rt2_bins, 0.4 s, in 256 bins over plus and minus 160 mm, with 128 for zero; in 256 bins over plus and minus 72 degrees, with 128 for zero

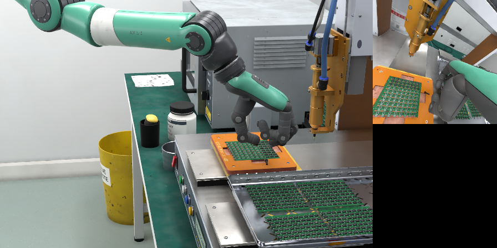R 774 -482 205, 0 0 -100, 94 -34 0, 6, tips 24 39 133, 26 77 135, 9 54 93. Camera 446 -1619 702, 14 92 -36, 99 -14 0

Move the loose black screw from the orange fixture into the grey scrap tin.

0 128 128 126 128 128 127 243 128 128 128 128 128 128 128 128 128
